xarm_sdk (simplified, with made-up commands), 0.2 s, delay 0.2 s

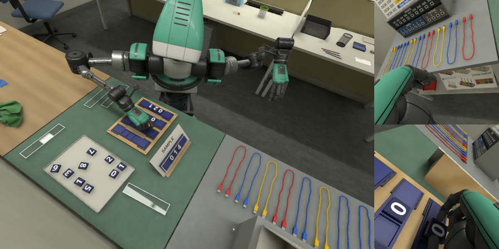R 430 -154 33, 7 8 -99, 50 86 11, 14, tips 17 26 107, 18 66 109, 6 44 63, -10 42 56, -22 42 51. L 301 459 216, 0 0 -100, -100 0 0, 96, tips 15 12 123, 21 -106 124, 4 -106 125, -13 -107 122, -28 -104 102. Base. Camera 973 -14 821, -59 8 -81, 1 100 9
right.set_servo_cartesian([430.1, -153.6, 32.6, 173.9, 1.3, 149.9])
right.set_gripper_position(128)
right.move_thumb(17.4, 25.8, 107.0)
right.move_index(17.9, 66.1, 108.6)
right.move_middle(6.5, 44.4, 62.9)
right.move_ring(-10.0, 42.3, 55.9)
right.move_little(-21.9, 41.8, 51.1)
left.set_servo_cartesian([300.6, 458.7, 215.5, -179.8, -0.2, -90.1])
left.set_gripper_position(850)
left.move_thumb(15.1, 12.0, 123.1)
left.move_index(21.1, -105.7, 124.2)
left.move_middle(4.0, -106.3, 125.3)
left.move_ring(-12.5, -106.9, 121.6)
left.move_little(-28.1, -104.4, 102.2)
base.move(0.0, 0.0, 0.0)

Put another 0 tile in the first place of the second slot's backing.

right.set_servo_cartesian([429.9, -154.5, 24.0, 173.3, 3.2, 150.4])
right.set_gripper_position(0)
right.move_thumb(17.4, 32.7, 104.3)
right.move_index(19.2, 57.0, 104.5)
right.move_middle(6.5, 44.5, 62.9)
right.move_ring(-10.1, 42.5, 55.8)
right.move_little(-21.5, 41.8, 51.0)
left.set_servo_cartesian([300.7, 458.7, 215.4, -179.8, -0.2, -90.1])
base.move(0.1, 0.0, 0.0)
